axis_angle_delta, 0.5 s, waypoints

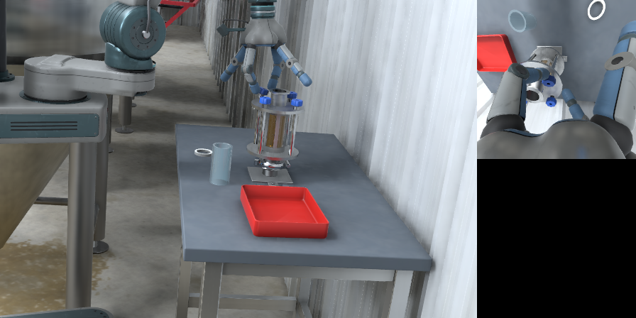R 541 -51 213, 8 -14 -99, 87 50 0, 41, tips 0 -32 158, 124 0 139, 0 28 157, -124 0 139. Camera -152 -1603 577, 37 88 -31, 93 -35 10

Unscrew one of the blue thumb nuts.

position: -0.7 -1.9 -0.1; rotation: 0.44 0.24 0.86 10.7; gripper: 4.0; thumb: 0.0 0.2 -0.1; index: 0.0 0.0 -0.1; middle: 0.0 0.1 0.0; ring: 0.0 0.0 -0.1
